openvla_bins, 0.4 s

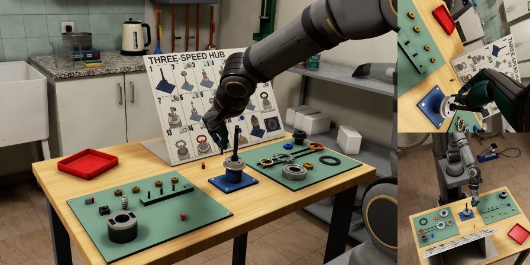R 52 25 832, 26 81 52, -57 -31 76, 0, tips 13 32 105, 13 48 105, 5 37 60. Base. Camera 422, 3 -93 -36

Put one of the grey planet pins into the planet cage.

137 138 138 128 128 128 1 128 128 128 128 128 128 128 128 128 128 128 128
